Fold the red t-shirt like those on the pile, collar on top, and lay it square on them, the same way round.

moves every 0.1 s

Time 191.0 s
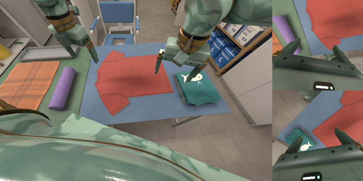C560 R533570308500600500405500532110e598515276 L442572333500600499595500468110e387495291

hold
B501498504
B503495516
B507490532
R500500500 L500500500 B511485546
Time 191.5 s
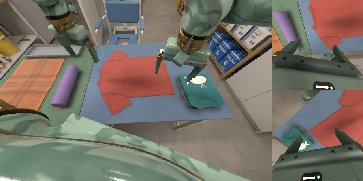C560 R533570308500600500405500532110e598515276 L442572333500600499595500468110e387495291

B513480557
B515478564
B516477569
B516478569
B515479566
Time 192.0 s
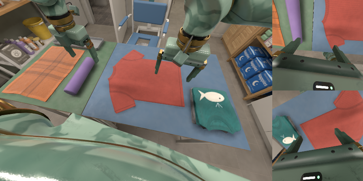C560 R533570308500600500405500532110e598515273 L442572333500600499595500468110e388495293

B514481558
L500499499 B511484547
B507488534
B504494519
hold
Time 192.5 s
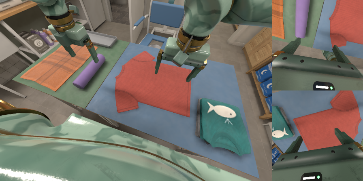C560 R533570308500600500405500532110e598515276 L442572333500600499595500468110e387495291

hold
hold
hold
hold
L498500500
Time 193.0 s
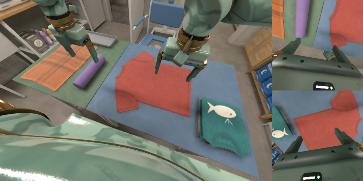C560 R533570308500600500405500532110e598515276 L442572333500600499595500468110e387495291

L495500499
L491501499500499499500
L486503498500499498500
L483505497500500498500e483512487
L482507496500500497500e483514486
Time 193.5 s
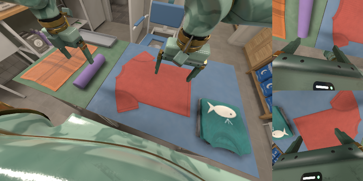C560 R533570308500600500405500532110e598515276 L435574332503600499595497469110e381499287

L482510494500501496500e482519485
L485514492499503495500e480526486
L489518490498504494500e481532488
L495522489498506494500e483536491
L504525488498510493500e487540496
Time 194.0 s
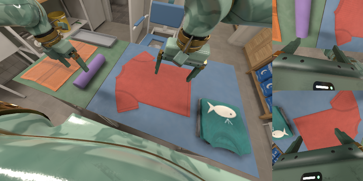C560 R533570308500600500405500532110e598515276 L430584327515599496591485461110e371515280

L513526488498513492500e491543501
L521525488498516492500e496547508
L530524488499520492500e503546514
L537522487501523493500e508543520
L541519487502525494500e514537525
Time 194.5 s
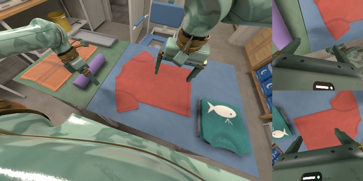C560 R533570308500600500405500532110e598515276 L443596321526596488571473436110e370539286

L543513489503527496500e521529532
L542509488505529498500e524522534
L540507489506529499500e526515534
L536505490507529500500e529507534
L530502491508529502500e529500532
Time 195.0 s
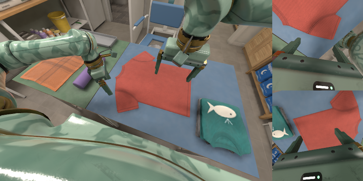C560 R533570308500600500405500532110e598515276 L466602315520597484521480404110e384550304

L525501492509527504500e529495530
L519500494509524505500e527491526
L514500496509522505500e526488522
L510500499508519506500e523485519
L507499500507515505500e520488514
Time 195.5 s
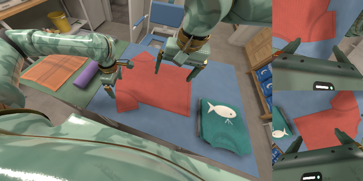C560 R533570308500600500405500532110e598515276 L475602313505600494480495402110e399545317

L504498501506512504500e516488510
L502499500504509504500e511490508
L501499500503505502500
L500499500501502501500
hold
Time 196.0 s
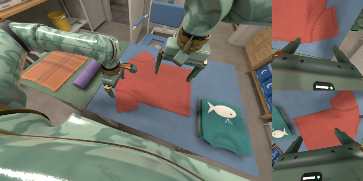C560 R533570308500600500405500532110e598515276 L475601313500600500468500405110e404541321

hold
R503500498500503500497 L501501498500500500496
R507500496500507500500 L501502497500500500491
R509500495500509500495 L502503496
R510501494500510500493 L502503496500500500494
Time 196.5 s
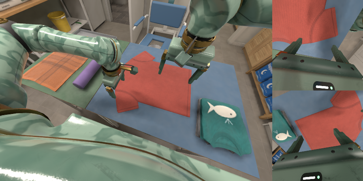C560 R536570306500600500409500541100e600515274 L476602312500600500468500405095e404541321

R511502494500511500500 L501503495
R511503494500512500495 L501503495500500500493
R511504494500513500500 L501504494
R512505493500513500495 L502505494500500500493
R513506493500514500500 L502505495
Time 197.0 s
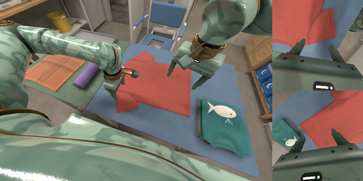C560 R542572303500600501421499562090e607518270 L477605310500600500468500405081e406543322

R513507493500515500494 L501505494500500500492
R513508493499516499500 L501505494
R513510492499516499494 L501505494500500499491
R513512493500517500500 L501506494
R513513493500517500494 L502506493500500500491
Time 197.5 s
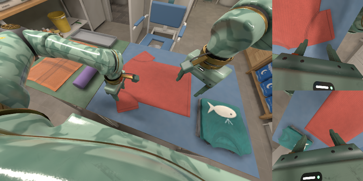C560 R550578300500600500445500583072e613522265 L478608307500600500468500405055e407545322

R513514492500518500500 L502506493
R513515492500518500494 L501506494500500500491
R512516493500518500500 L501506493
R511517493500518499493 L501506493500500500494
R512519493500518499500 L501506494
